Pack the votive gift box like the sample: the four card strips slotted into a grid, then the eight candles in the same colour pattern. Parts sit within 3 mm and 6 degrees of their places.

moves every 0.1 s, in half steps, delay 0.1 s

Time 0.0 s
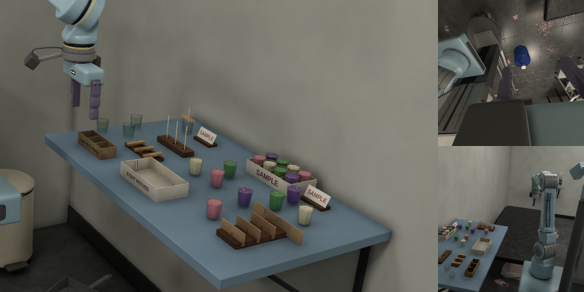C521 R441625607500600499557499418072e381562661

hold
B501500495
B505500481
B510500463
B514500448
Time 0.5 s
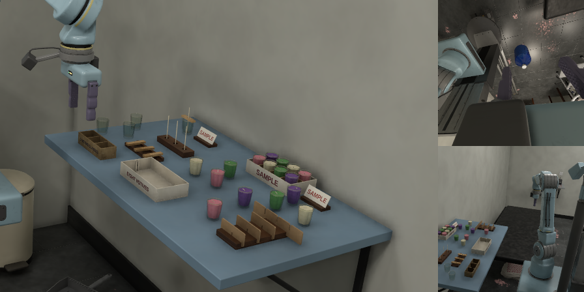C521 R440625604500600499554499416072e381562661

B516501439
B517502437
B516502441
B509502452
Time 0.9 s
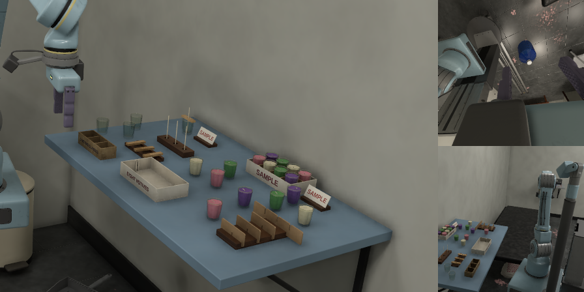C521 R433625593500600499538499407072e386562659

B502501467
B499499486
hold
hold
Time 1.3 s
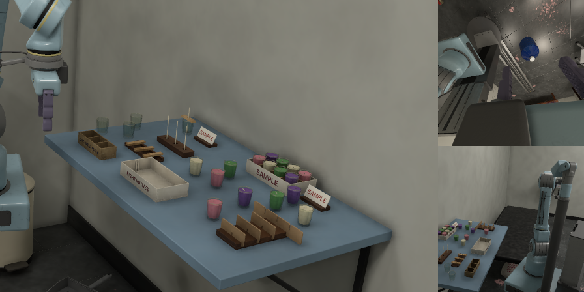C521 R428625587500600499530499405072e387562657

hold
hold
R520508508501506497500
R541516520501512497494
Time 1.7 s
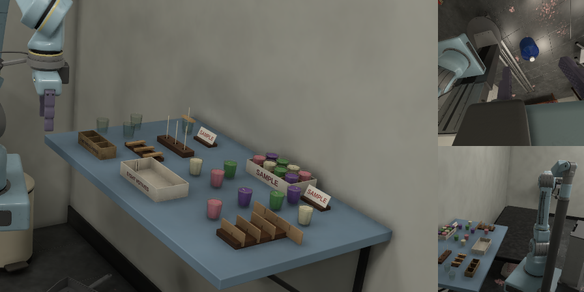C521 R429625588500600499530499405072e387562657

R565526528501516496500
R578532534502520493490
R587536537502524493500
R595538541501526491496
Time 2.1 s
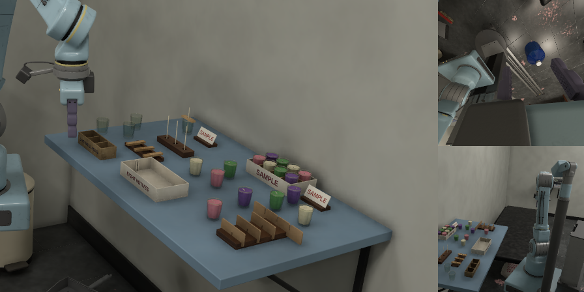C521 R444631595504600500516500401061e391563657

R593538541499526492500
R591536542499526492496
R596538543499526492500
R593538541499526492495
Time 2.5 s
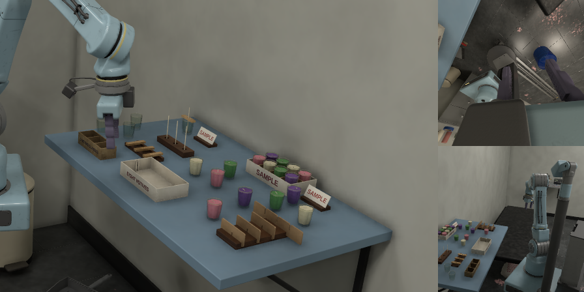C521 R464639604510599499497499400052e400565657

R596538543499528492500
R593538541499526492496
R596538543499526490500
R595538541497526491495
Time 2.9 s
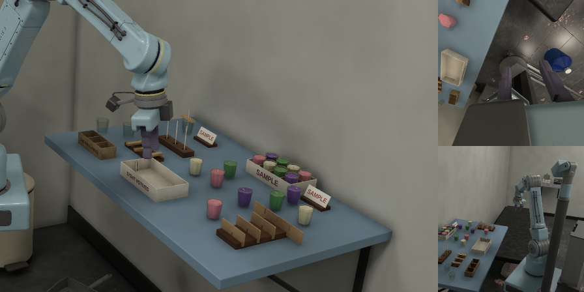C521 R485648614516599496477500403043e412569659

R595538541497528492500
R595538541497526492496
R595538541497526492500
R593538541495526493495
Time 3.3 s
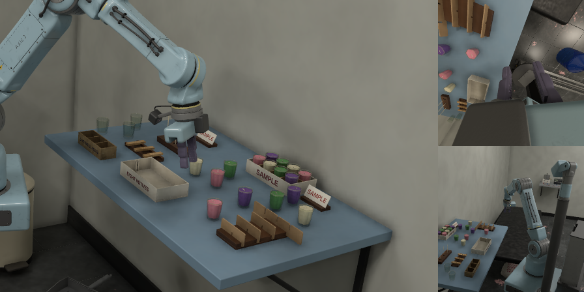C521 R506656623521597490458500409034e426577664

R595540541495526491500
R593538541495526491496
R592538540495528493500
R594540543495526493495
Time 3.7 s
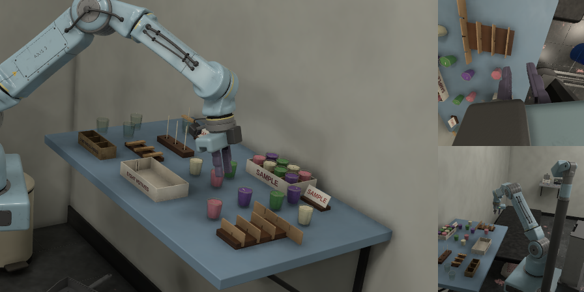C521 R526664633523596482441500419025e441588671

R596540543494526494500
R592536540494526494496
R584536534494522494500
R575534531496520495500
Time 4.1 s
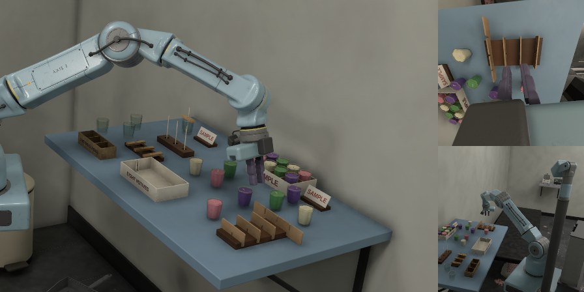C521 R547672642523594474426499433015e456607679

R562540527496518495500
R552556522497514497500
R540564518497510497500
R522556507499506498497
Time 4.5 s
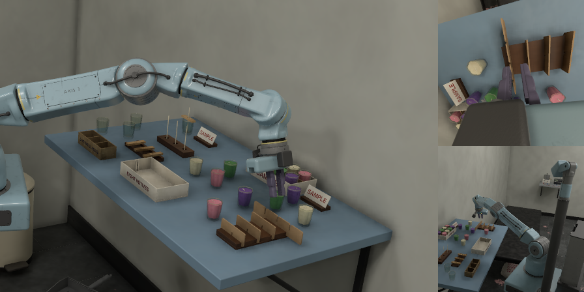C521 R559683648522592468418499442015e467629679

R508538504499502498500
R502522499
R500512500
R500504500
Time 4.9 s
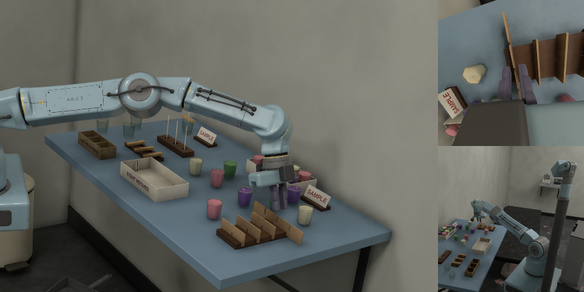C521 R561691649522592467417500444012e469637679

hold
hold
hold
R504514494
R507528491
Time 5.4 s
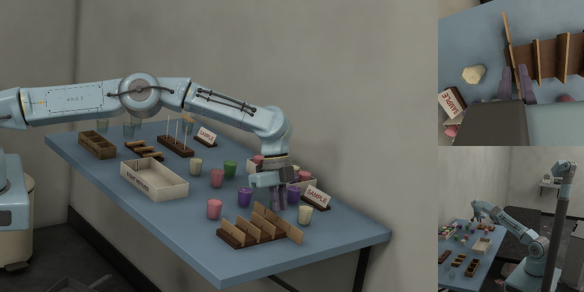C521 R561691649522592467417500444012e470637679

R509534488
R505528490
R501520491
R498512494
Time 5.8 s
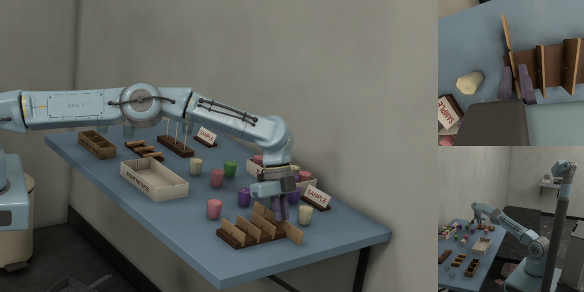C521 R563697647522592467417500444012e471643676

R499504496
hold
R500500500500500500488
hold
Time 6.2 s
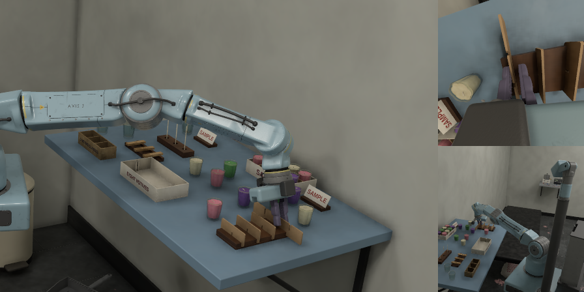C521 R563699646522592467417500444012e471644676

hold
hold
hold
hold
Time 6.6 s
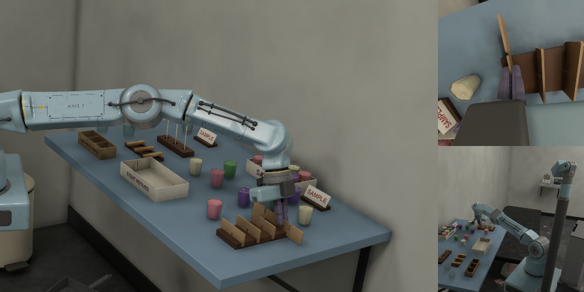C521 R562699646522592467417500444002e471644676

R500496500
R500478500
R498458501
R491440505
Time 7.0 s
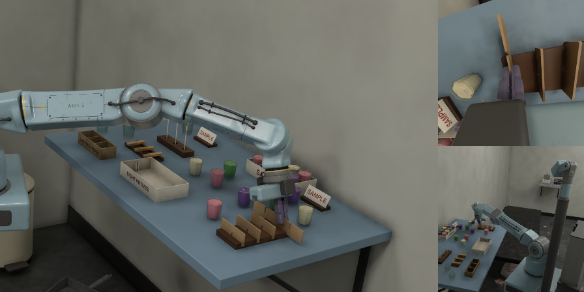C521 R563697646522592467417500444002e471643676

R483434512
R469452521
R457480528
R452494534
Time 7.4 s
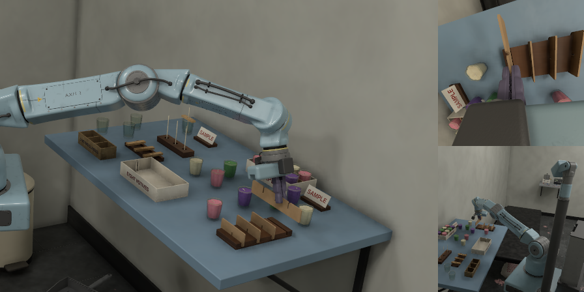C521 R559685648523592467417500444002e467630680

R446496538
R433498545
R422500551
R416500555
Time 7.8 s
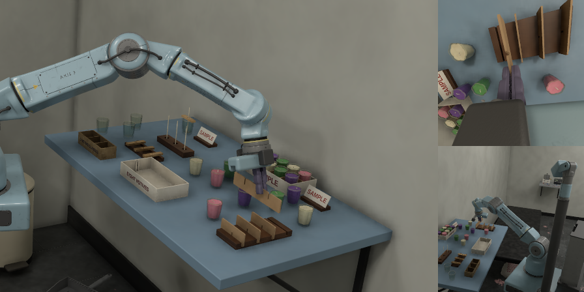C521 R546684656523592468417501444002e459614692

R412500558e440442566
R412500558e441448561
R411500559
R411500559
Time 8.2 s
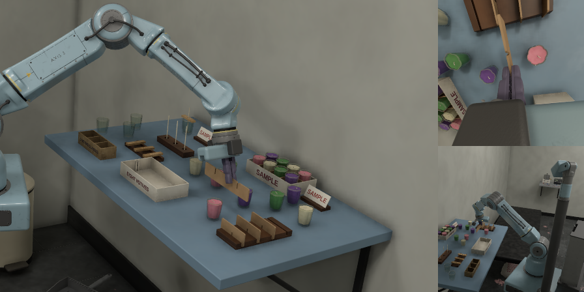C521 R528684668523592468417501444002e446601705

R411500559
R412500558
R412500558
R414500558
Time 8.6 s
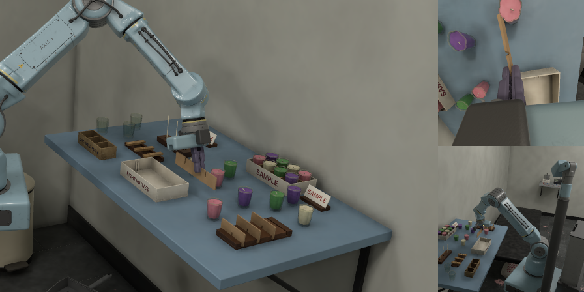C521 R508684681523592468417501444002e431591715

R416500557
R423504553
R435508544
R461520527
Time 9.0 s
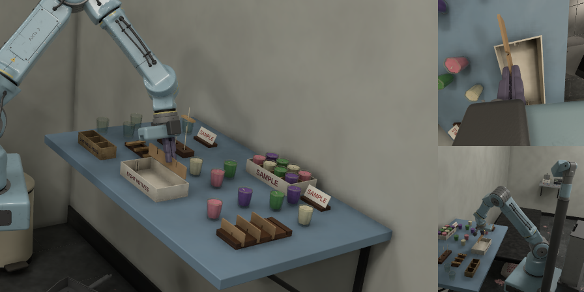C521 R489684693523592468417501444002e416585723

R481526513
R495522504
R500510500
R500504500
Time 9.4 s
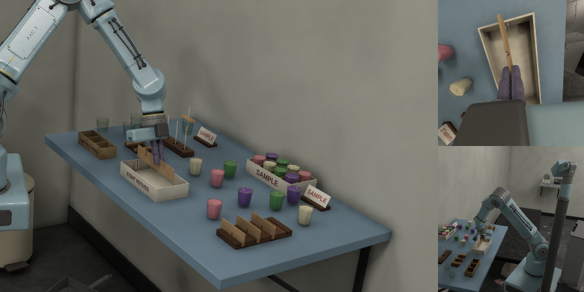C521 R484689697522592468417500444002e414586726

R500502500
hold
hold
hold
R499510498500498500500
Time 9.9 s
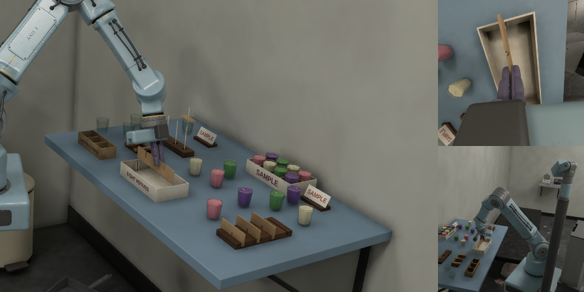C521 R484689696522592468417500444002e414586726

R501520497
R501530497
R500532500
R500532500500500500500
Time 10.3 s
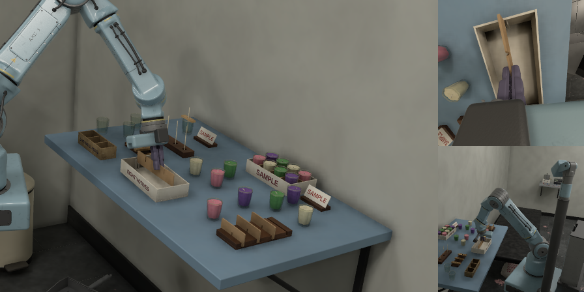C521 R484693696523592468418500443002e416588727

R500528500
R500518500
R500508500500500500510
R501504502500500500508
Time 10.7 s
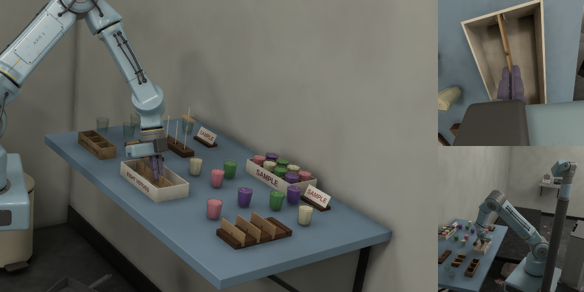C521 R484699696523592468418500443002e420591728

R503502503
hold
hold
hold
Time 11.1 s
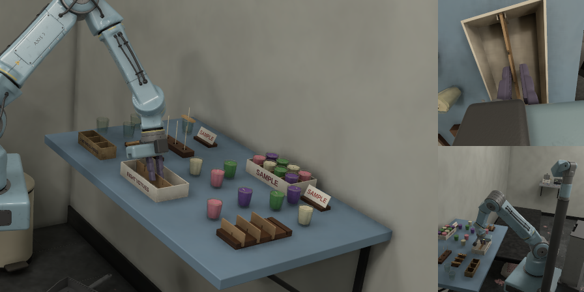C521 R484699696523592468418500443014e420592728

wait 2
R503480501
R504458501
R510440492
R523436481503500501500
